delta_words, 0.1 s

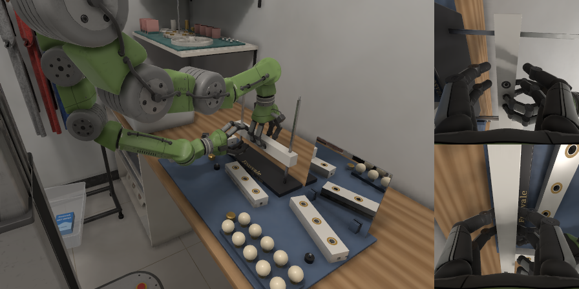R 182 469 853, 11 99 6, -85 12 -52, 25, tips 18 -20 145, 18 21 146, -18 23 145, -18 -20 145. L 110 478 903, 86 1 51, 0 -100 2, 54, tips 18 35 147, 18 -35 147, -18 -36 147, -18 35 146. Base. Camera 1391, 1 50 87, 100 -2 0

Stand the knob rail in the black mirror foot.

R up 1 away 1 tipaway 0 close 15t500537477i500448461m500447462r500551463 L left 33 up 2 near 34 tipaway 0 close 1t500501500i500500500m500500500r500500500 B500500500
